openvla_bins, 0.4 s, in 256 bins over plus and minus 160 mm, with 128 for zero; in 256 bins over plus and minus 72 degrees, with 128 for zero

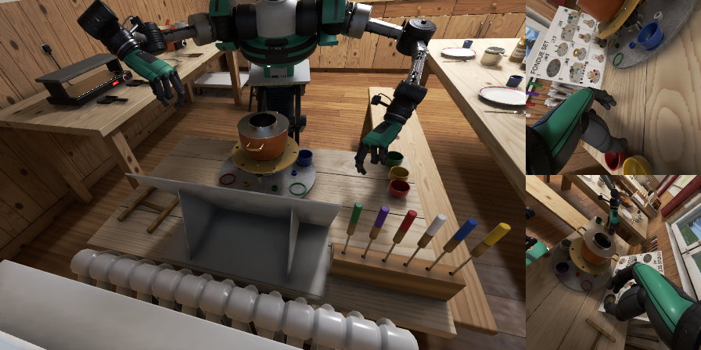R -247 -197 641, 7 74 67, 96 13 -24, 22, tips 15 28 124, 23 65 126, 6 65 125, -10 41 66, -22 39 59. L 337 -30 725, 18 87 45, 92 -31 25, 68, tips 15 -5 124, 24 -88 126, 6 -88 125, -10 -41 66, -21 -39 59. Base. Camera 1261, -7 -74 -67

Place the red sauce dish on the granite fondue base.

128 128 128 128 128 128 58 128 128 128 128 128 128 128 128 128 128 128 128 128 128 128 172 143 108 119 151 143 182 128 128 128 128 128 128 128 128 128 128 128 128 128 128 128 128 128 128
